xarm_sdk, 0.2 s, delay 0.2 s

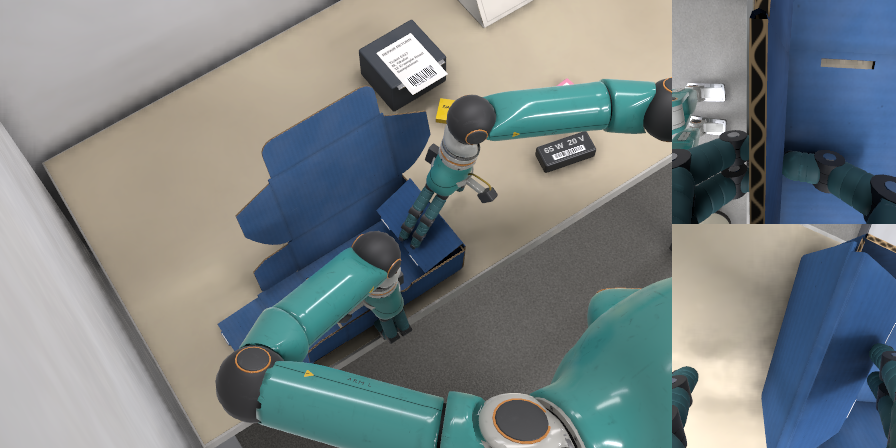R 504 46 863, 3 25 -97, -35 91 22, 126, tips 0 -75 146, 12 72 148, -12 72 148. L 414 212 800, 1 0 -100, 100 3 1, 0, tips 0 6 127, 12 -9 128, -12 -9 128. Base. Camera -159 493 2315, 44 -18 -88, -52 -85 -9
right.set_servo_cartesian([503.5, 45.8, 863.1, 167.1, 6.4, -160.4])
right.set_gripper_position(850)
right.move_thumb(0.0, -74.7, 145.8)
right.move_index(11.5, 71.8, 147.7)
right.move_middle(-11.5, 72.4, 147.5)
left.set_servo_cartesian([413.6, 212.1, 799.7, 179.4, -0.2, 91.5])
left.set_gripper_position(0)
left.move_thumb(0.0, 6.4, 126.7)
left.move_index(11.5, -9.1, 128.4)
left.move_middle(-11.5, -9.2, 127.8)
base.move(0.0, 0.0, 0.0)

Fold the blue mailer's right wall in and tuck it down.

right.set_servo_cartesian([534.1, 52.0, 867.6, 167.2, 23.8, -147.9])
right.move_thumb(0.0, -74.2, 146.1)
right.move_index(11.5, 65.6, 149.8)
right.move_middle(-11.5, 73.9, 147.3)
left.set_servo_cartesian([412.4, 212.2, 791.1, 180.1, -0.4, 91.4])
left.move_thumb(0.0, -7.4, 118.1)
left.move_index(11.5, 3.6, 122.7)
left.move_middle(-11.5, 1.5, 122.5)
base.move(0.1, 0.0, 0.0)
